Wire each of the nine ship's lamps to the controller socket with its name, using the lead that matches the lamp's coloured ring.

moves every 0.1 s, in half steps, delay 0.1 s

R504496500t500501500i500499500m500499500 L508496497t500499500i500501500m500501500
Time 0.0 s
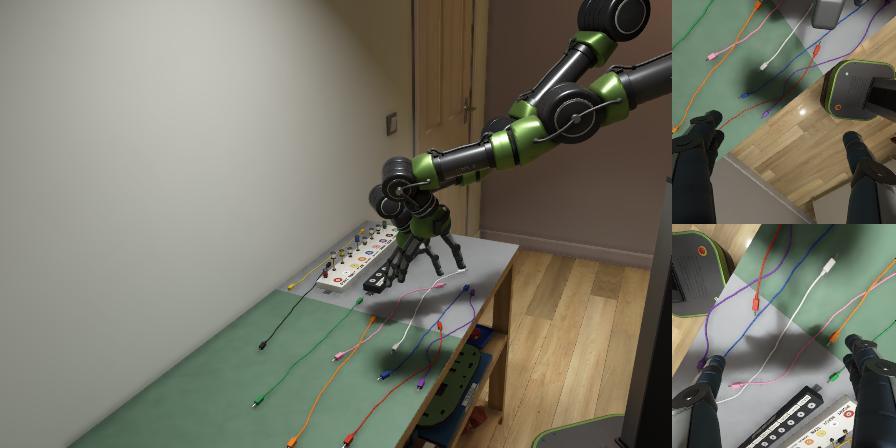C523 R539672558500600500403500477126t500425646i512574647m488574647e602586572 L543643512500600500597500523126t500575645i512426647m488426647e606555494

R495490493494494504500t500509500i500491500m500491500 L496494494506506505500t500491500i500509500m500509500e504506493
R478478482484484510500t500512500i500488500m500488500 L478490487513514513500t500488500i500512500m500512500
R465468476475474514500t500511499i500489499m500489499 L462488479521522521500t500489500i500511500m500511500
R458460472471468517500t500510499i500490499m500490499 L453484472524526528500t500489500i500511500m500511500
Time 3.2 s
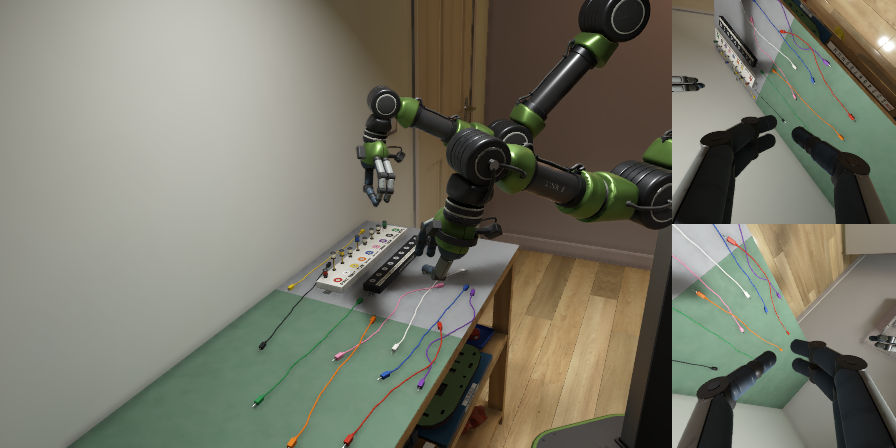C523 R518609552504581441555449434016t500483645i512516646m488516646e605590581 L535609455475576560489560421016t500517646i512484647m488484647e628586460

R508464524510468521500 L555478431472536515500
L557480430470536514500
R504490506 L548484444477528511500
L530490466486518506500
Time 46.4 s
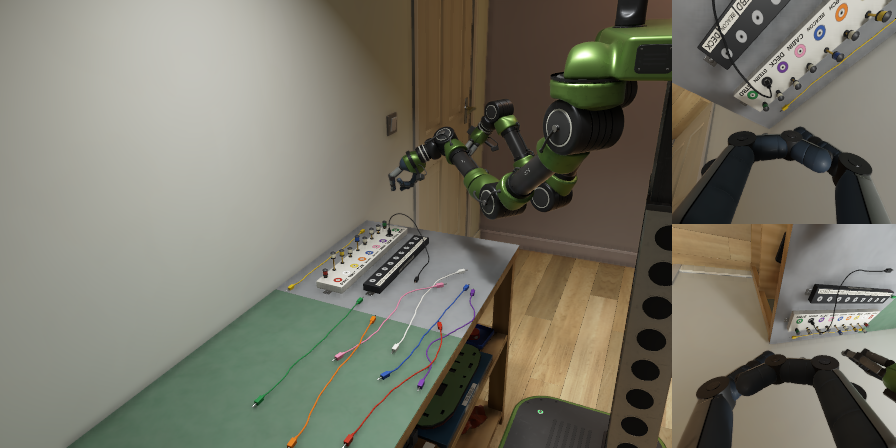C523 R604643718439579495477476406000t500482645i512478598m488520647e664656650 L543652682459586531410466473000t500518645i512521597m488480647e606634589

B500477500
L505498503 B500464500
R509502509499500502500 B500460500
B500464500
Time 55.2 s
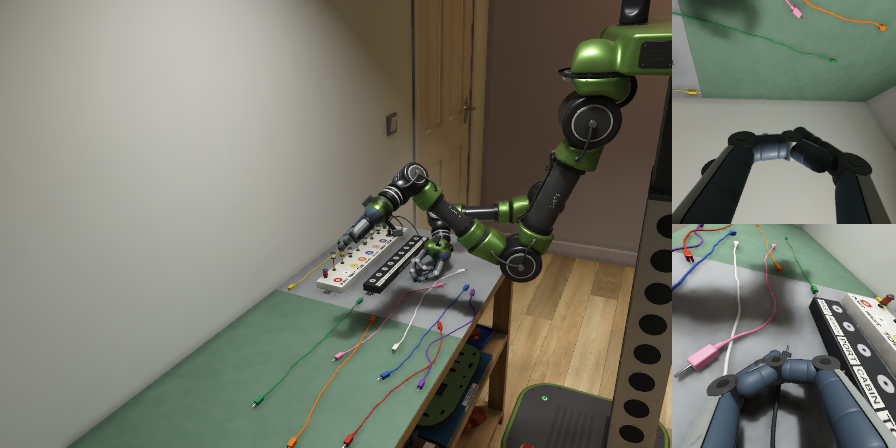C523 R550704614435549442424465555000t500490646i512479597m488509643e657656641 L495640545426566489485468406000t500518645i512521597m488480647e606658548

R502464501
R502450501
R504458500
hold
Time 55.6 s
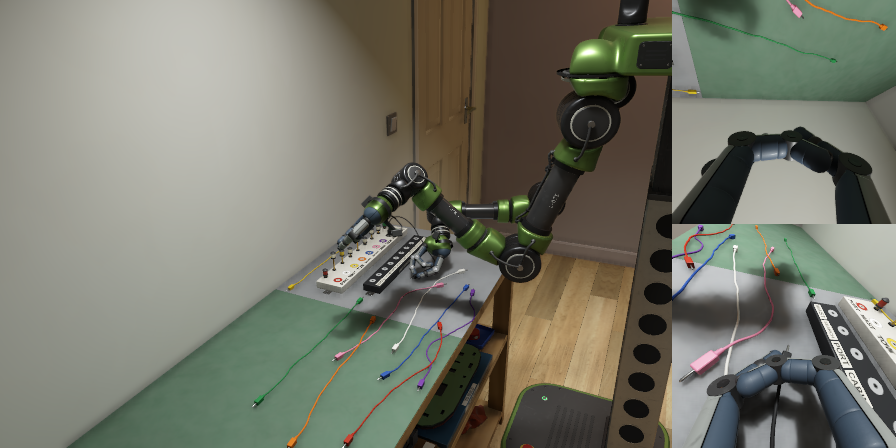C523 R550699615435550442424466555000t500490646i512479597m488510643e658656641 L495640545426566489485468406000t500518645i512521597m488480647e606658548

hold
hold
hold
R502478501
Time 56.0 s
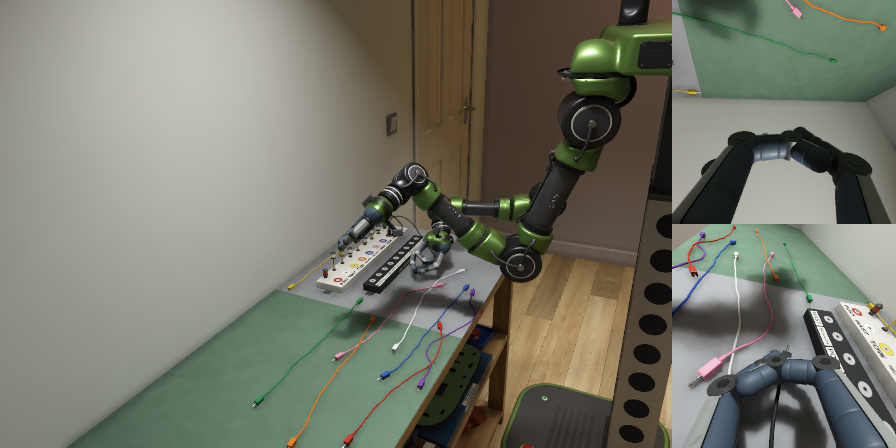C523 R550697615435550442424466555000t500490646i512479597m488510643e658656641 L495640545426566489485468406000t500518645i512521597m488480647e607658548

R502458501502498501500
R502442505513494504500
R500438509525488508500
R499440515535482511500
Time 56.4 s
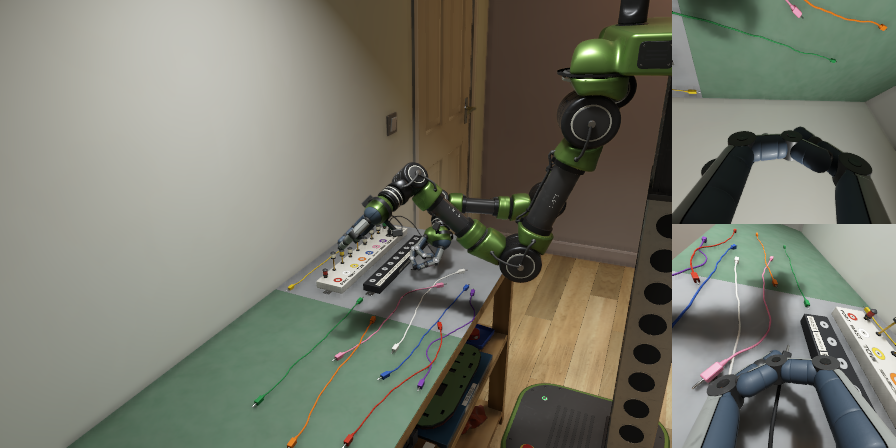C523 R550691615436551443424463553000t500490646i512479597m488510643e658656640 L495640545426566489485468406000t500518645i512521597m488480647e607658548

R497444519540480513500
R497448523541480516500
R498450526541484521500
R500452527541486525500
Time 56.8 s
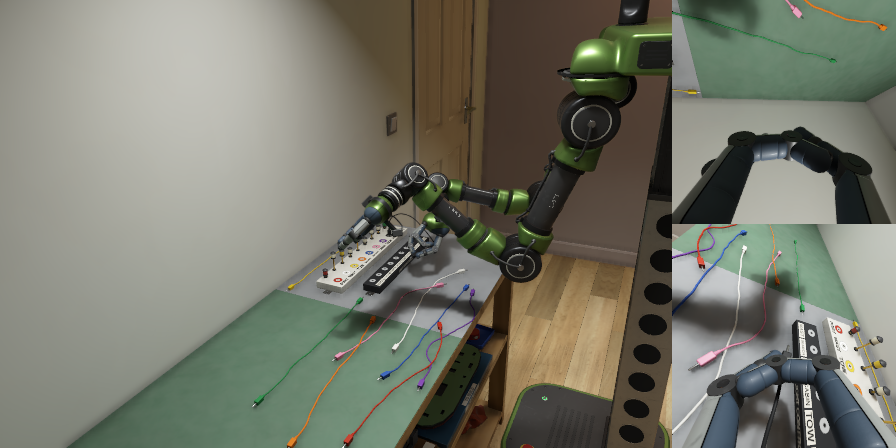C523 R550682618437558448422447534000t500490646i512479597m488510643e655655640 L495640545426566489485468406000t500518645i512521597m488480647e607658548

R500454527540488527500
R501456525539488529500
R499456524539486529500
R500458527540484527500
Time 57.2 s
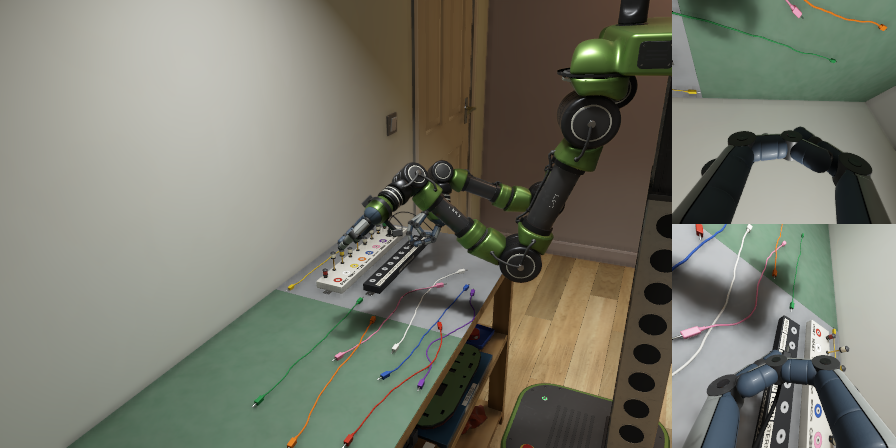C523 R549675623432559457430430514000t500490646i512479597m488510643e657656639 L495640545426566489485468406000t500518645i512521597m488480647e607658548

R499462529542484523500
R499470533542482519500
R497478537544480515500
R496486540544478511500
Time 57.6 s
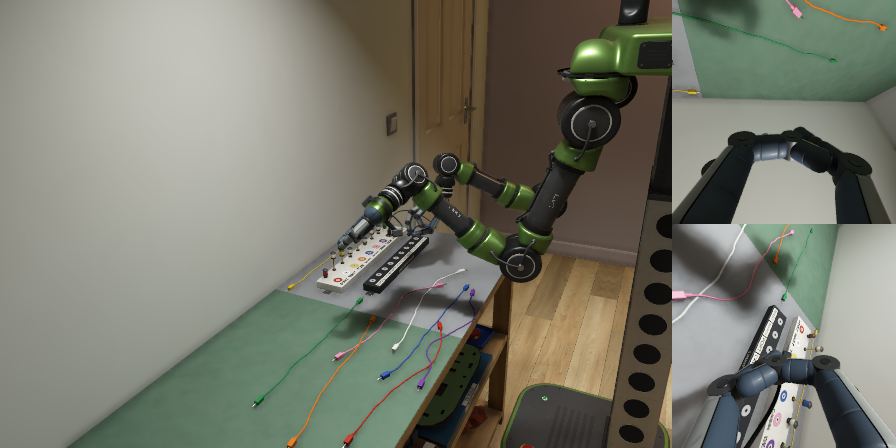C523 R548669628428559464439421490000t500490646i512479597m488510643e657656638 L495640545426566489485468406000t500518645i512521597m488480647e607658548

R496492543546478507500
R496494545546478503500
R496496545545478500500
R495496547545478496500
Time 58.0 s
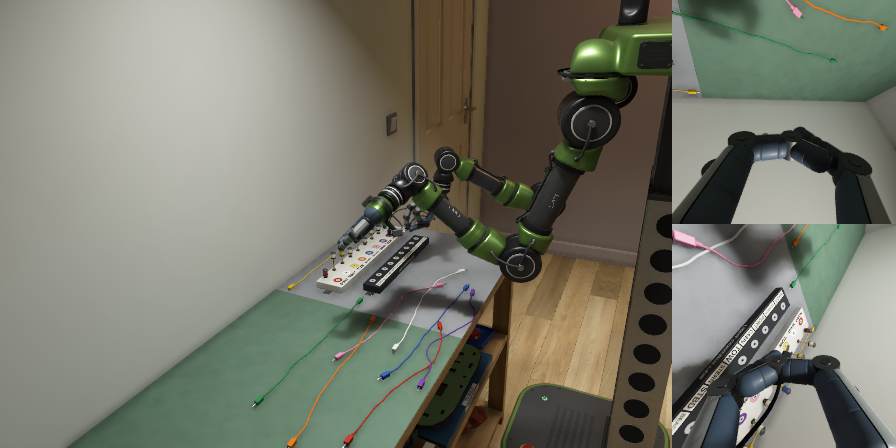C523 R547668635430565470446425463000t500490646i512479597m488510643e654655638 L495640545426566489485468406000t500518645i512521597m488480647e607658548

R495498547546478494500
R495496547545480491500
R495498547545480487500
R495504547543482481500
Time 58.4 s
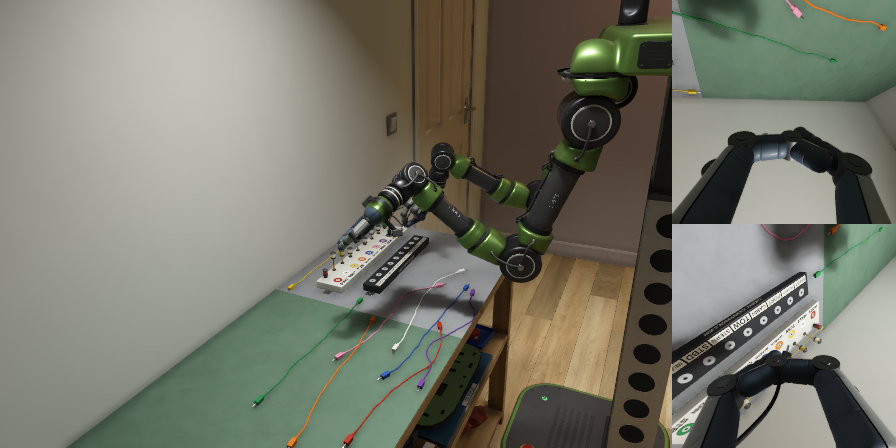C523 R546668643436574480449439439000t500490646i512479597m488510643e650653637 L495640545426566489485468406000t500518645i512521597m488480647e607658548

R494512544540484478500
R495524538538486472500
R495534529538488470500
R497542519538488472500
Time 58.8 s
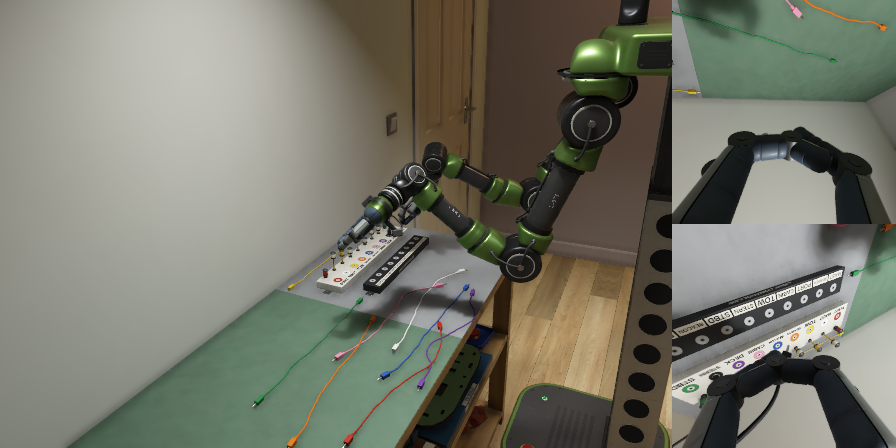C523 R545671650448585492449462423000t500490646i512479597m488510643e644650636 L495640545426566489485468406000t500518645i512521597m488480647e607658548

R498548508539486475500
R501548503541482480500
R501548498543480486500
R502544496544480488500
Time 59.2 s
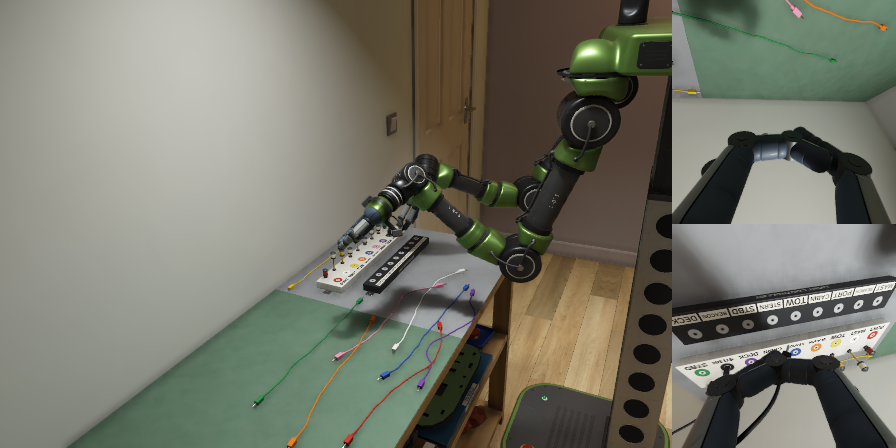C523 R545679652461592508453488413000t500490646i512479597m488510643e642649633 L495640545426566489485468406000t500518645i512521597m488480647e607658548

R503542495546480489500
R502538496546480489500
R502536496544482488500
R504538497533486492500
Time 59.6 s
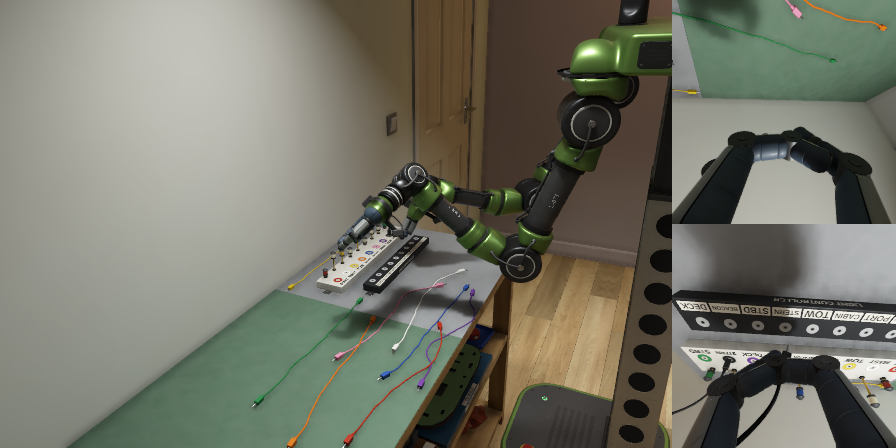C523 R545686652465590527463514408000t500490646i512479597m488510643e644649629 L495640545426566489485468406000t500518645i512521597m488480647e607658548

R503540499521492495500
R504530502
hold
R503504499502500501500
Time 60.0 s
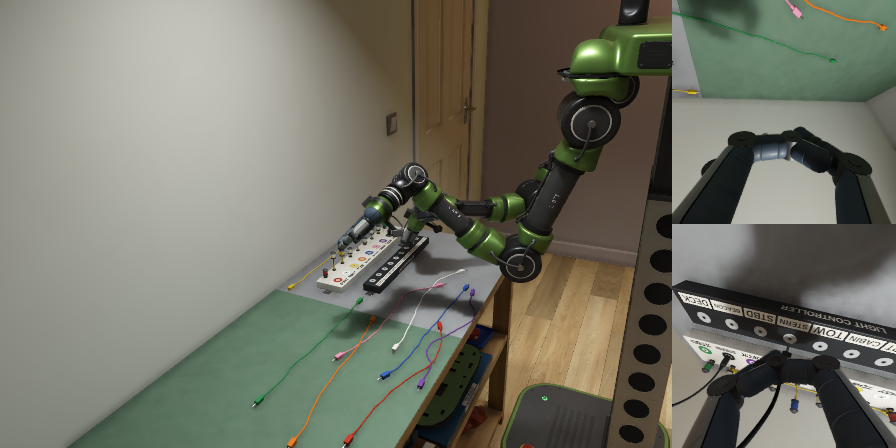C523 R545692652466587537468526409000t500490646i512479597m488510643e644649627 L495640545426566489485468406000t500518645i512521597m488480647e607658548

hold
hold
hold
hold
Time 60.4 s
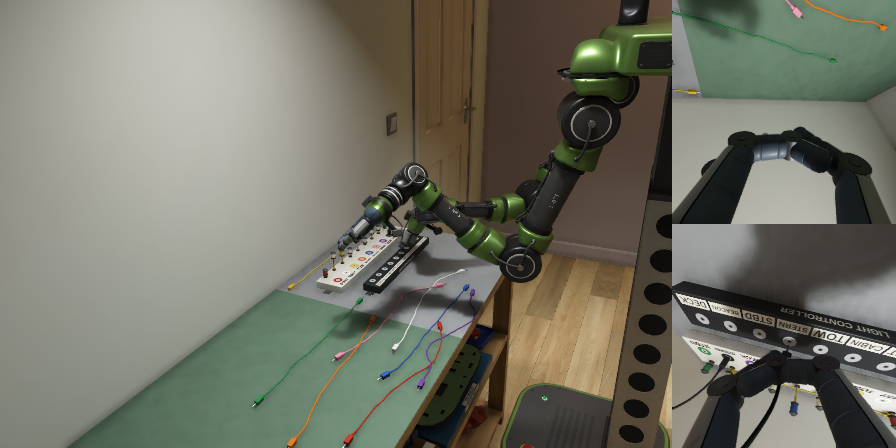C523 R545692652466587537468527409000t500490646i512479597m488510643e644649627 L495640545426566489485468406000t500518645i512521597m488480647e607658548

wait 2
R504504502
R504508500
R502510501
R498508504
R496508504
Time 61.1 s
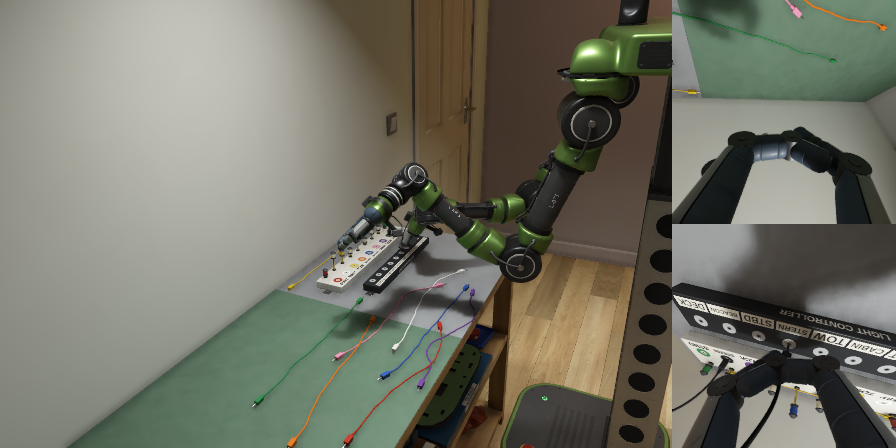C523 R545693652466587537468527409000t500490646i512479597m488510643e644649627 L495640545426566489485468406000t500518645i512521597m488480647e607658548

R496506504
R498506504
R501508503
R504510502
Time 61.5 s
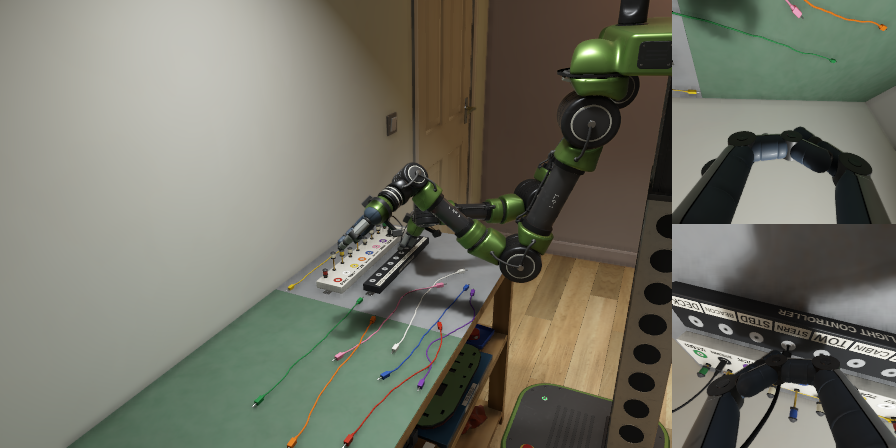C523 R544695652466587537468527409000t500490646i512479597m488510643e643649627 L495640545426566489485468406000t500518645i512521597m488480647e607658548

R504514500
hold
hold
hold
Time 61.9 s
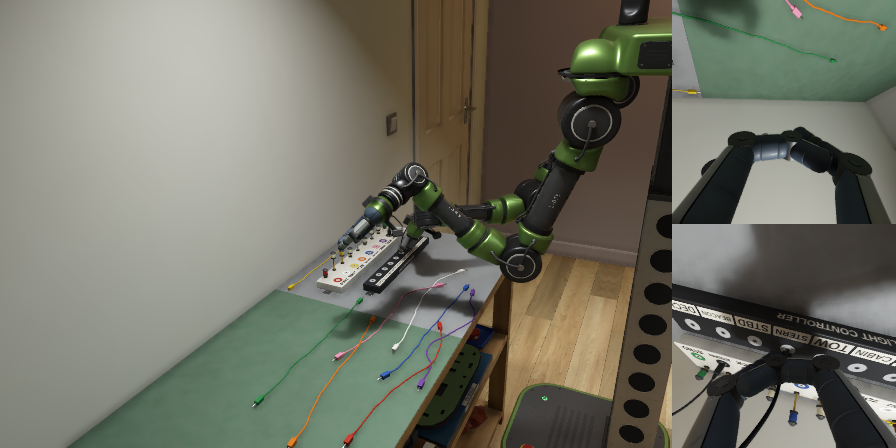C523 R544696652466586537468527409000t500490646i512479597m488509643e643649627 L495640545426566489485468406000t500518645i512521597m488480647e607658548

hold
R502510501
R502516501
R502520501
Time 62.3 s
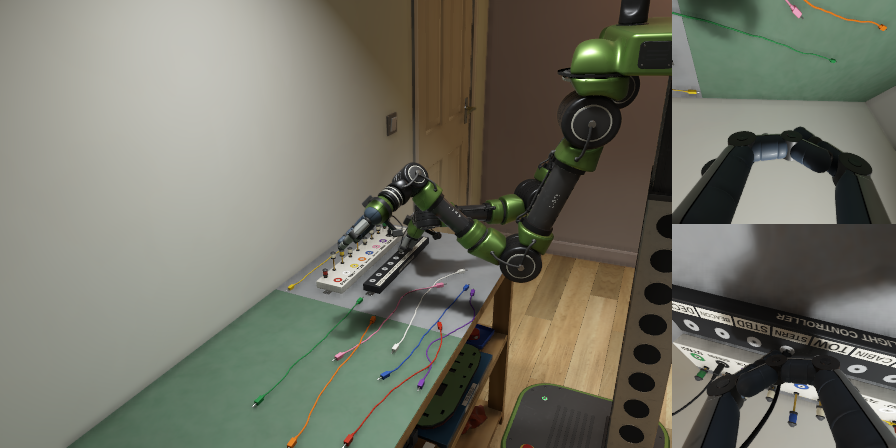C523 R544697652466586537468527409000t500490646i512479597m488509643e643649627 L495640545426566489485468406000t500518645i512521597m488480647e607658548

R504522502
R504518502
hold
hold
R504506502
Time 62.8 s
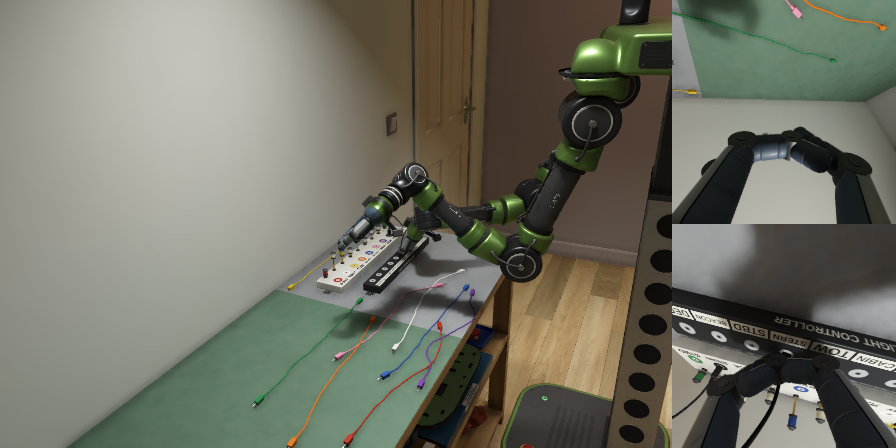C523 R544698652465586537468527409000t500490646i512479597m488509642e643649627 L495640545426566489485468406000t500518645i512521597m488480647e607658548

R504500502
R504496502
R504492502
hold
hold
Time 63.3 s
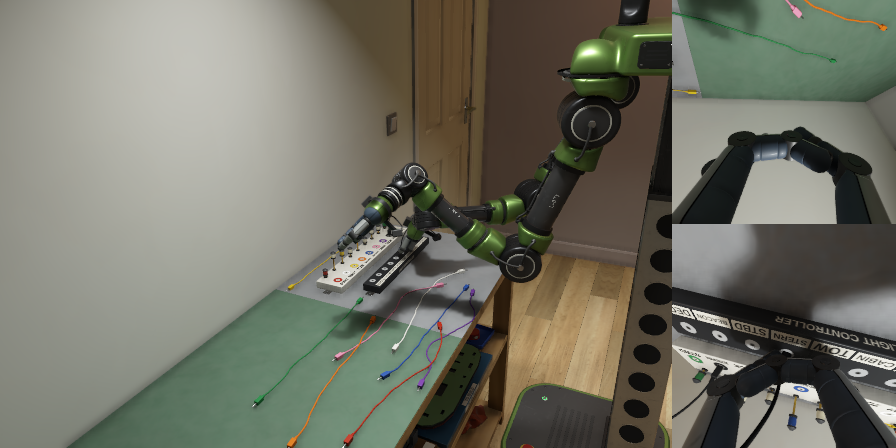C523 R544698652466587537468527409000t500490646i512479597m488510643e643649627 L495640545426566489485468406000t500518645i512521597m488480647e606658548

hold
Rt500497499m500503499
Rt500488498m500508498
Rt500490497m500508498
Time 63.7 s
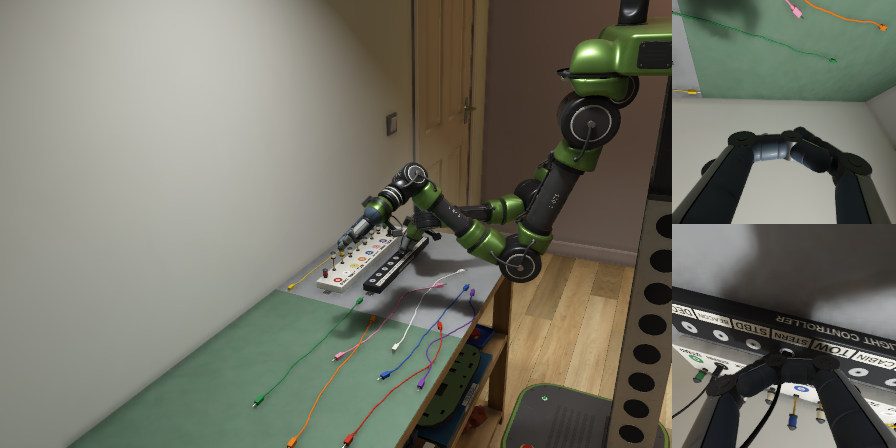C523 R544697653466587537468527409000t500487645i512479597m488513642e643649627 L495640545426566489485468406000t500518645i512521597m488480647e607658548

Rt500488499m500508498
Rt500498501m500507502
Rt500502502m500502504
Rt500505501m500498503
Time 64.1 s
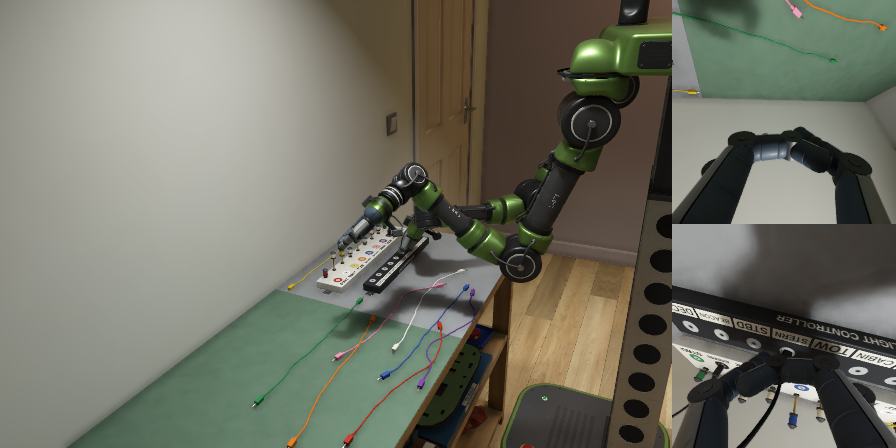C523 R544697652466587537468527409004t500479645i512479597m488521643e643649627 L495640545426566489485468406000t500518645i512521597m488480647e607658548

Rt500503501m500498503
hold
Rt500501500
Rm500500501
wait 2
R511486492
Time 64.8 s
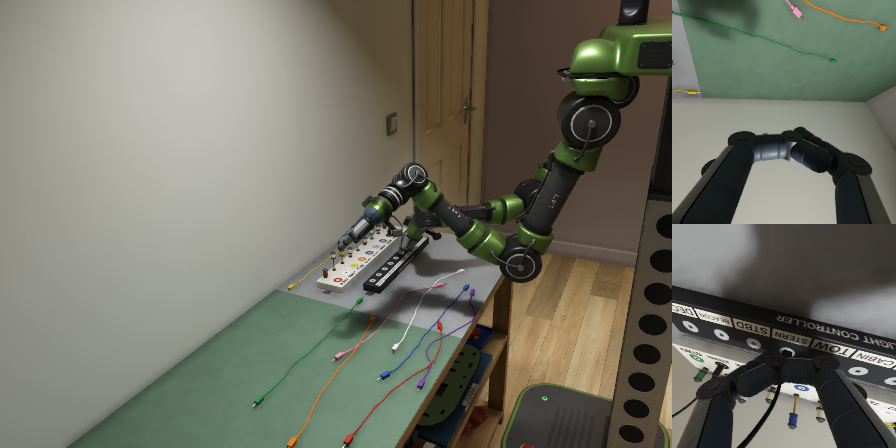C523 R544697652466587537468527409000t500483645i512479597m488520647e643649627 L495640545426566489485468406000t500518645i512521597m488480647e607658548

R519474485
R526452475
R530434470
R530408470502498501500
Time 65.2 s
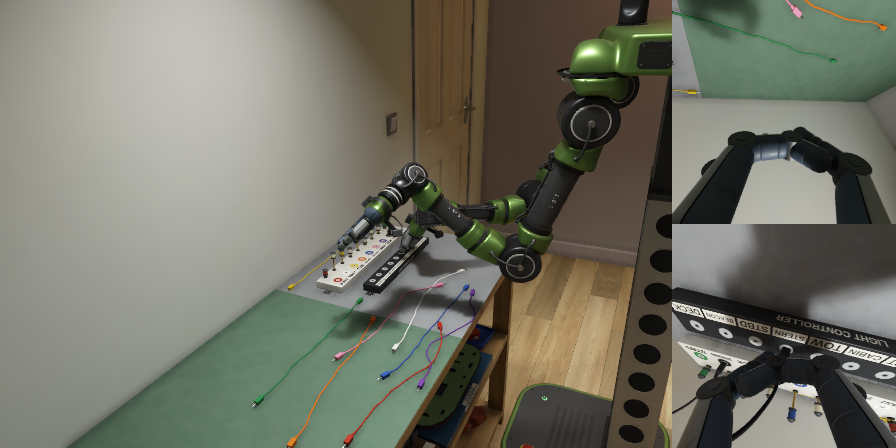C523 R547692650466586537468527409000t500483645i512479597m488520647e646651626 L495640545426566489485468406000t500518645i512521597m488480647e607658548

R529388474501496503500
R533378474501496503500
R542382470501496503500
R559408458503496504500
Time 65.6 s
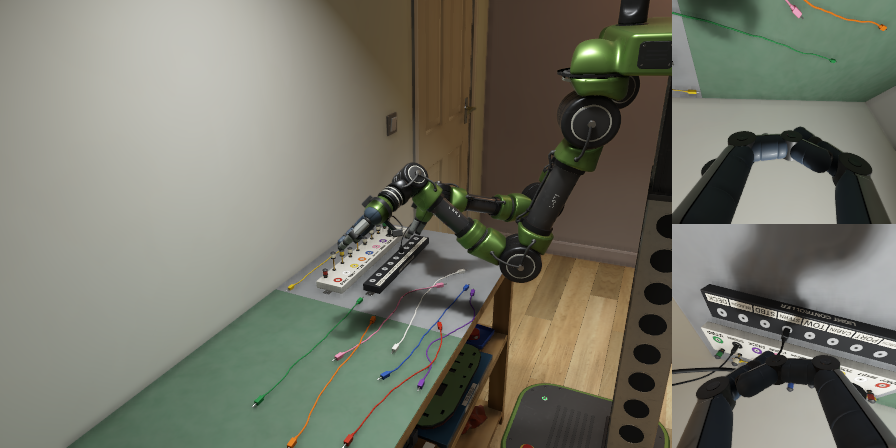C523 R551675645464586537470526408000t500483645i512479597m488520647e649652625 L495640545426566489485468406000t500518645i512521597m488480647e607658548

R571440448
R559470458502498501500
hold
hold
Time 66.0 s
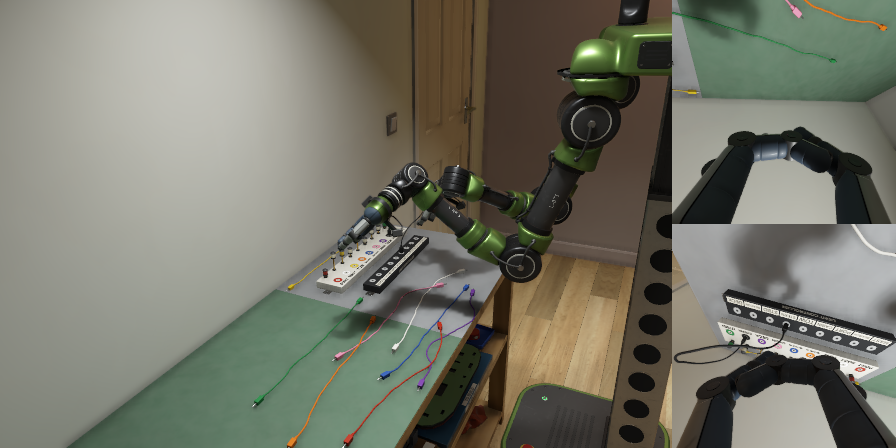C523 R561665638462585537471527408000t500483645i512479597m488520647e654654623 L495640545426566489485468406000t500518645i512521597m488480647e607658548

R504500500
hold
hold
R504502500 L504500500
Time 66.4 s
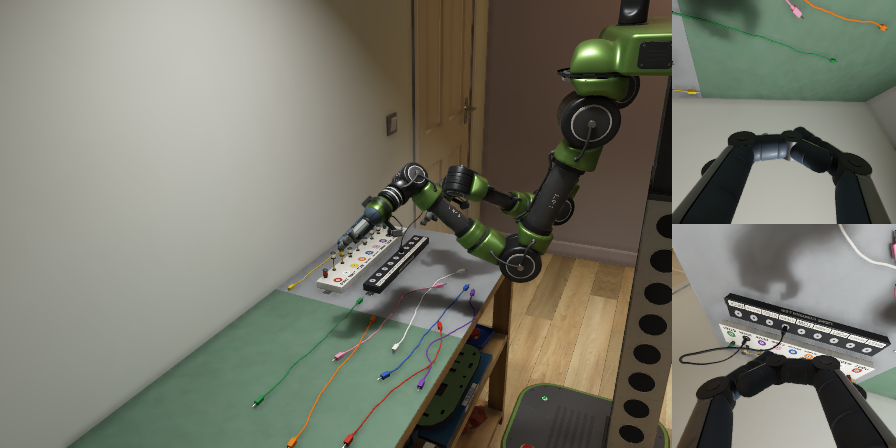C523 R561665637463585537471527408000t500483645i512479597m488520647e654654623 L495640545426566489485468406000t500518645i512521597m488480647e606658548

R504510500e500512500 L504510500e499512502
R502526501e500528500 L502526501e497528501
R502542501e500544500 L502542501e497544501
R502556501e502552501 L502556501e500552500
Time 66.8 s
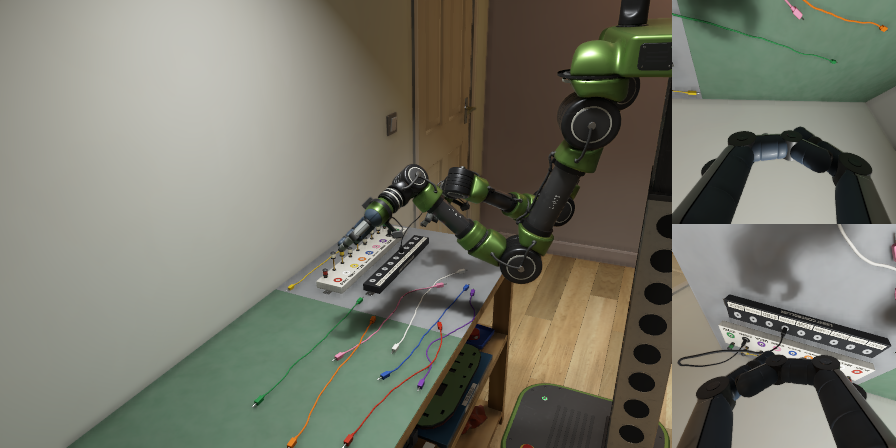C523 R562668637463585537471527408000t500483645i512479597m488520647e655658623 L495642545426566489485468406000t500518645i512521597m488480647e607662548

R502562501e504556502 L502562501e504556500
R502564501e504556502 L504562502e504556500
R502558501e502556501 L504558502e502556501
R504554502e500556500 L504554502e499556502
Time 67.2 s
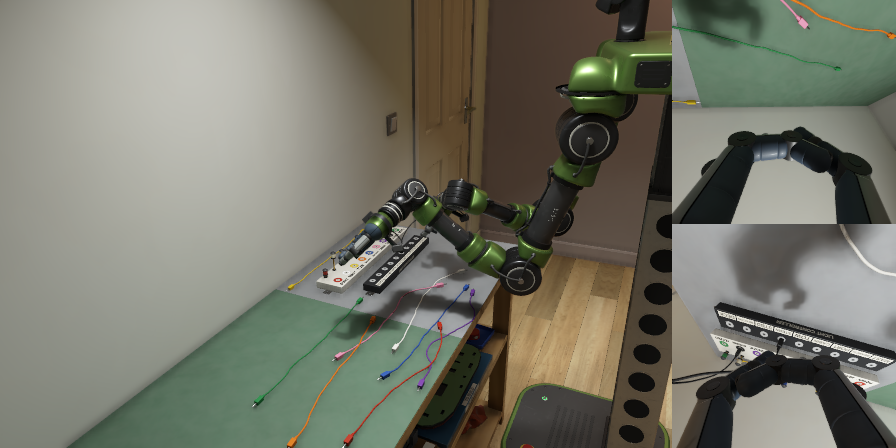C523 R561678637463585537471527408000t500483645i512479597m488520647e655667623 L495653545426566489485468406000t500518645i512521597m488480647e608671548

R504552502e500556500 L503552499e497556501
R502554501e500556500 L503554499e497556501
R502554501e500556500 L503552499e497554501
R503552499e500554500 L504552502e497554501
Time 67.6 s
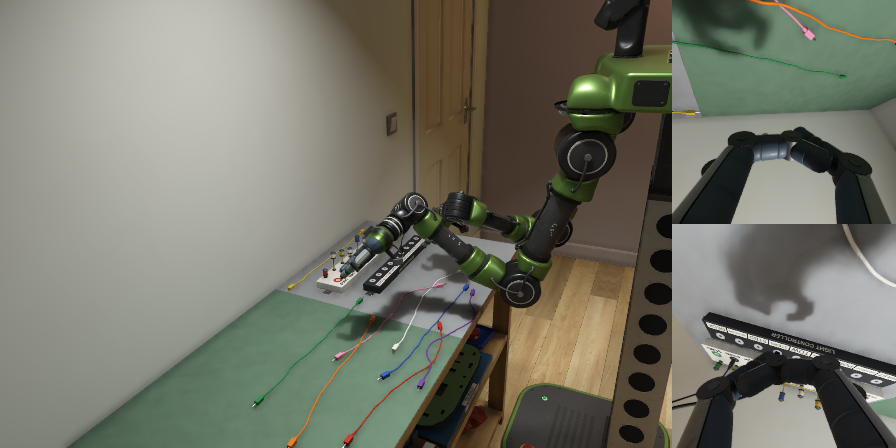C523 R562687637463585537471527408000t500483645i512479597m488520647e655676623 L495662545426566489485468406000t500518645i512521597m488480647e607680548

R503552499e500554500 L504550502e497554501
R503552499e500554500 L504550502e497554501
R502548501e498554499 L502546501e495554502
R502538501e496550500 L502536501e492548503
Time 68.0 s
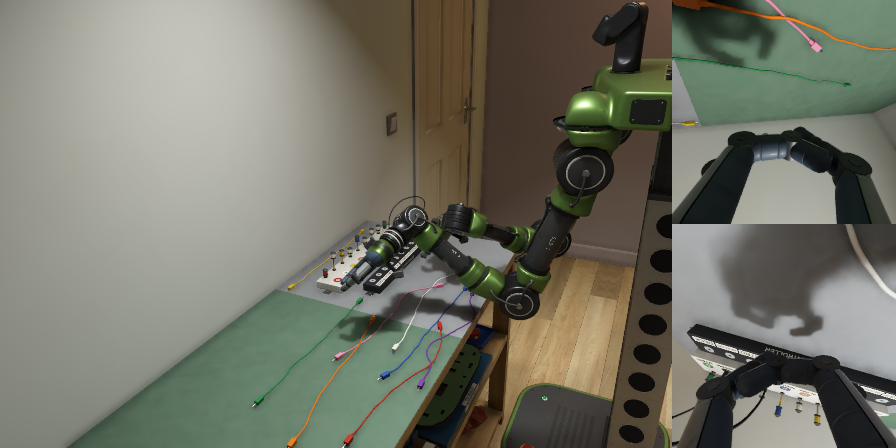C523 R562697637463585537471527408000t500483645i512479597m488520647e655685623 L495672545426566489485468406000t500518645i512521597m488480647e607689548

Re496532500 Le492532503
hold
hold
L504500500
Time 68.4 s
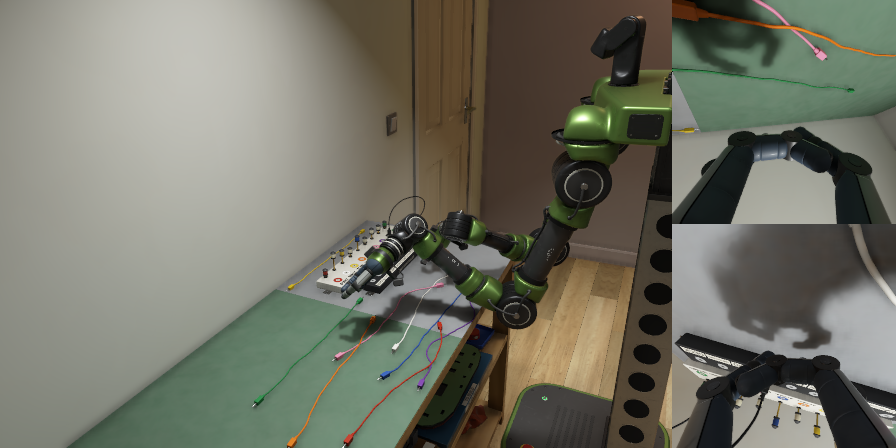C523 R561700637463585537471527408000t500483645i512479597m488520647e654689623 L495674545426566489485468406000t500518645i512521597m488480647e606693548

hold
hold
hold
R516468521503502508500 L499488506513500511500
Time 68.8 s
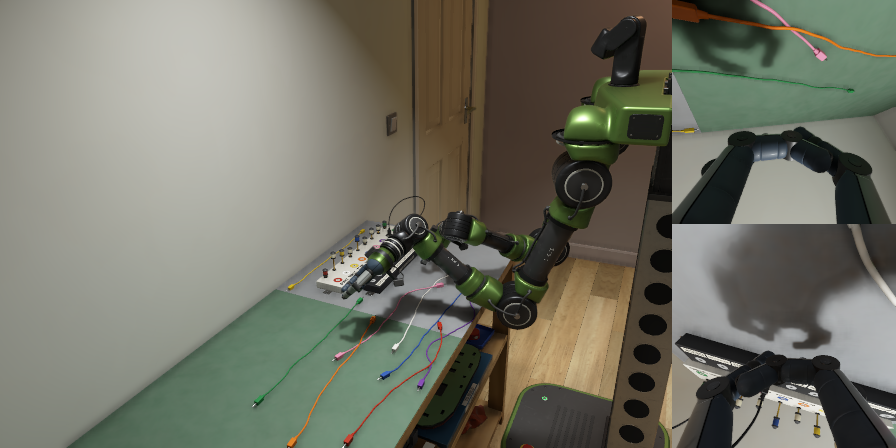C523 R562700637463585537471527408000t500483645i512479597m488520647e654689623 L495675545426566489485468406000t500518645i512521597m488480647e607693548

R530434544508506515500 L496478513526498520500
R540404563510510521500 L494466521537498525500
R547392571513514520500 L491462527542498528500
R548386573513516520500 L489460530545498527500
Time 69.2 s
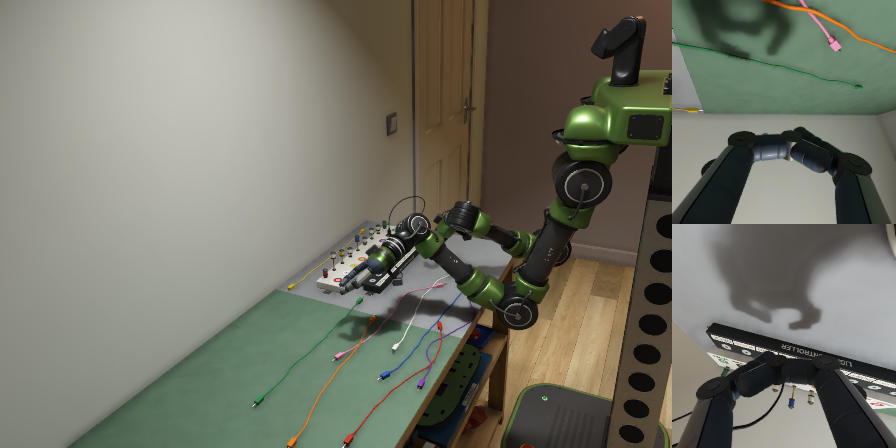C523 R566687646457580542465528411000t500483645i512479597m488520647e657691625 L493670548418558499489483402000t500518645i512521597m488480647e607693548

R547384575513518518500 L487462534545498527500
R547382575513520515500 L485470539546496525500
R547382575513522515500 L482478545544496524500
R549382576511524514500 L480488548545494522500
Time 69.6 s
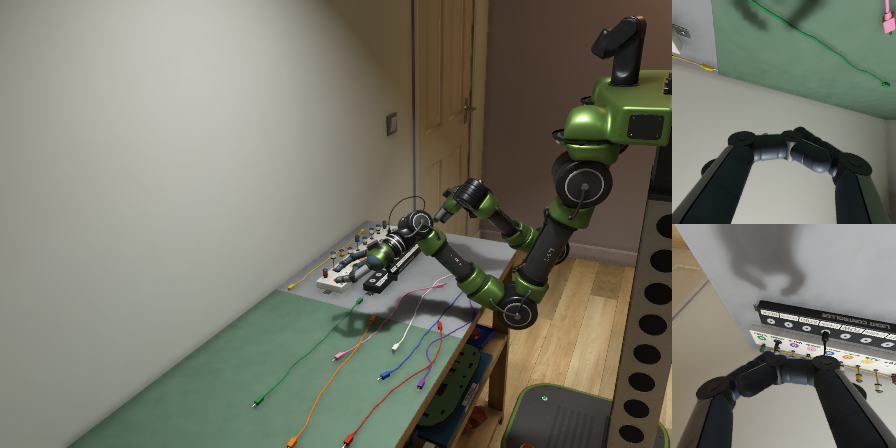C523 R574667658454572552453530417000t500483645i512479597m488520647e654690627 L490665554411544511492507401000t500518645i512521597m488480647e606693548

R547384575509526513500 L479496552545494522500
R547384575509526513500 L479500552547494521500
R549388576507528513500 L479500552548494520500
R556408589504530513500 L479500550547492519500
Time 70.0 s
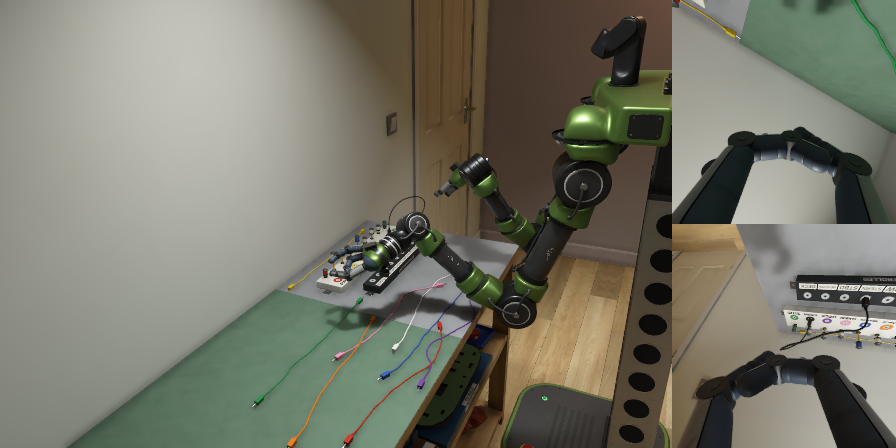C523 R581648671457566562440530426000t500483645i512479597m488520647e646686629 L486664563406529517493532406000t500518645i512521597m488480647e607693549

R564434601502530514500 L479500552547492517500
R570464615501532516500 L480500553547490517500
R575484623500530518500 L480500553548490515500
R578496626499530520500 L480500553548490515500
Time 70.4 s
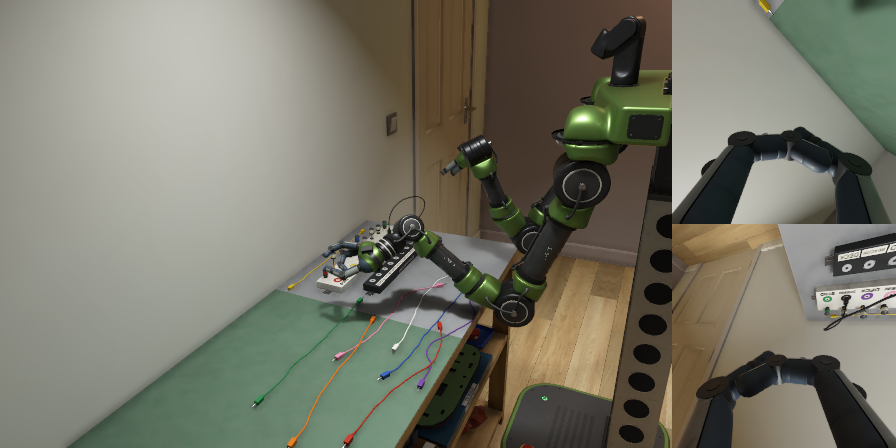C523 R592640688463563569425524438000t500483645i512479597m488520647e643684637 L482664572403515518494556417000t500518645i512521597m488480647e606693551

R579498624499530520500 L479500552549490513500
R579498624499530520500 L479500552548488511500
R577500623499530520500 L479500552548488511500
R576500625499530520500 L479500552549486509500
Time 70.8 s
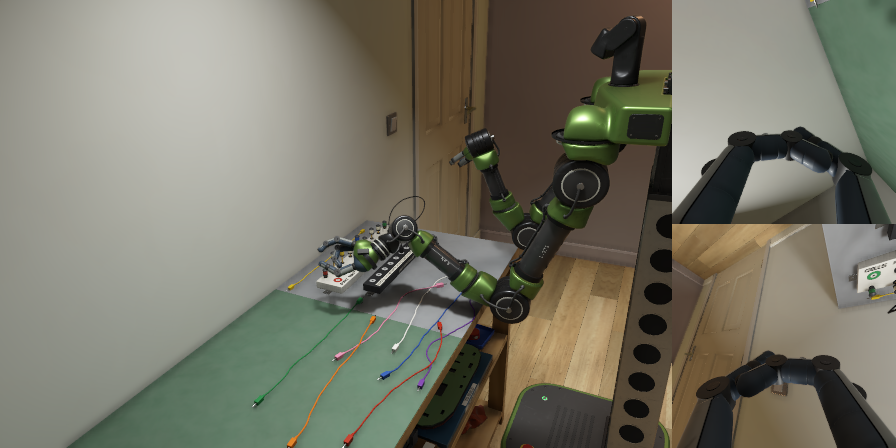C523 R604640709468559574414514451000t500483645i512479597m488520647e646685648 L478664580401504514494576435000t500518645i512521597m488480647e604691554

R576500625499530520500 L479500552549486509500
R578498626499530520500 L479500550548486506500
R578500626499530520500 L479498550548486506500
R577500623499530520500 L479498550547486504500
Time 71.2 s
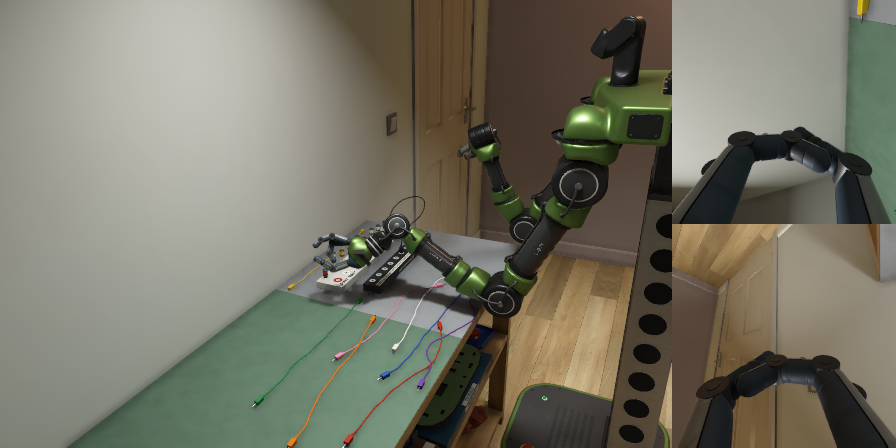C523 R617640730474557578406504466000t500483645i512479597m488520647e650684659 L474664588400496505494591458000t500518645i512521597m488480647e600689558

R575500623499530520500 L479498552547484504500
R572498616502530519500 L479498552548484502500
R566498605503528517500 L479498552548482502500
R547498571503520513500 L479498550548482502500
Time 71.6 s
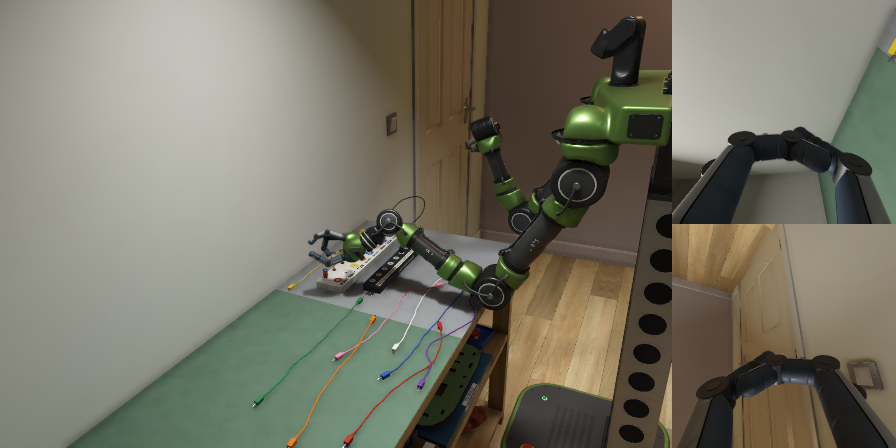C523 R628640750482555582402494483000t500483645i512479597m488520647e654682670 L470664597400495495496599484000t500518645i512521597m488480647e595686563

R526498538 L479500547547482499500
L479502547547482499500
L479506546548480497500
L480514544547480496500
